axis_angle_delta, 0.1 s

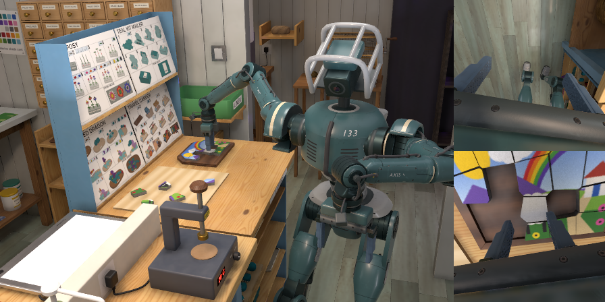R -139 -705 55, 0 0 -100, -94 -35 0, 51. L 537 215 211, 0 0 -100, 0 -100 0, 110. Base. Camera 1457 554 886, -74 -54 -39, -57 82 -5

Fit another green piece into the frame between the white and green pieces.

right position: 3.2 1.6 1.2; rotation: -0.01 0.00 1.00 5.5; gripper: 5.5
left position: 0.0 0.0 0.0
base: 0.0 0.0 0.0
